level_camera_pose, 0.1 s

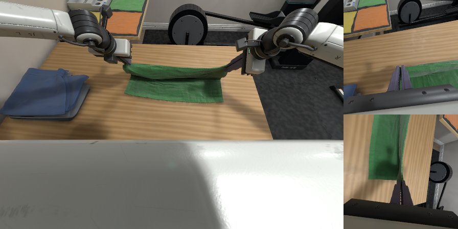R 243 397 425, -13 87 47, 7 -46 88, 3. L -199 400 471, 4 84 55, 100 0 -8, 6. Base. Head 0 63. Camera 1324, 0 89 45, 100 0 0
R561599356487587547507454588003 L450600368504584555600500492006 B500500500 E500500

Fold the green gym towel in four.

R560603352487587547508453588003 L450604363504584554600500492007
